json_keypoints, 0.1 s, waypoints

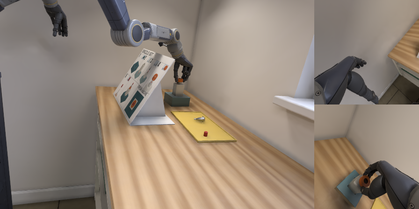R 673 -339 975, 0 1 -100, 88 -48 0, 29, tips 14 24 124, 24 69 125, 7 67 125, -10 41 57, -22 41 52. L 387 200 1131, 0 -1 -100, -91 -42 0, 96, tips 15 12 123, 21 -106 124, 4 -106 125, -13 -107 122, -28 -104 102. Base. Camera -421 -699 1184, 88 38 -30, 43 -90 12
{"right": {"points": [673.0, -340.1, 1095.1, 651.7, -327.3, 975.2, 694.4, -350.5, 975.0], "thumb": [13.8, 24.5, 124.3], "index": [23.7, 68.7, 125.3], "middle": [6.6, 67.4, 124.8], "ring": [-9.8, 41.1, 56.9], "little": [-22.0, 41.4, 51.5]}, "left": {"points": [386.7, 200.2, 1251.2, 333.9, 175.2, 1131.4, 439.2, 223.9, 1131.0], "thumb": [15.1, 12.0, 123.1], "index": [21.1, -105.7, 124.2], "middle": [4.0, -106.2, 125.3], "ring": [-12.5, -106.9, 121.5], "little": [-28.1, -104.4, 102.2]}, "base": [0.0, 0.0, 0.000]}

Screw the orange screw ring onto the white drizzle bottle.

{"right": {"points": [674.5, -339.3, 1095.0, 666.0, -323.9, 975.1, 683.2, -354.0, 975.0], "thumb": [16.6, 35.3, 121.6], "index": [22.7, 63.0, 123.9], "middle": [6.4, 62.6, 123.6], "ring": [-9.8, 42.0, 55.9], "little": [-21.5, 40.8, 51.9]}, "left": {"points": [387.2, 200.3, 1251.0, 334.4, 175.4, 1131.2, 439.7, 224.1, 1130.8]}, "base": [0.1, 0.1, 0.000]}
